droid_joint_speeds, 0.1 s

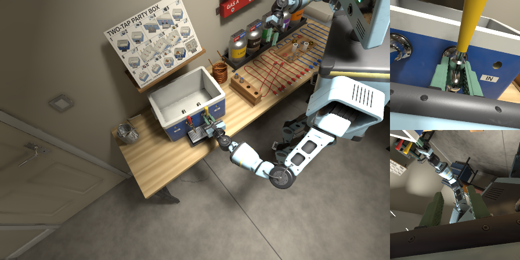R joints 97 73 -85 117 -33 58 61, 366 -186 341, -11 89 -44, -63 -40 -66, 42. L joints 28 52 -29 91 -33 19 -97, 565 307 164, 79 -60 -9, -61 -80 -1, 23. Torso joints 498. Base. Camera 249 784 1079, 33 -35 -87, -89 -43 -16

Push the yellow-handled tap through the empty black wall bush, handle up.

[0.00, 0.00, 0.00, 0.00, 0.00, 0.00, 0.00, 0.62, 0.00, 0.00, 0.00, 0.00, 0.00, 0.00, 0.00, 1.00, 0.000, 0.000, 0.000, 0.00]
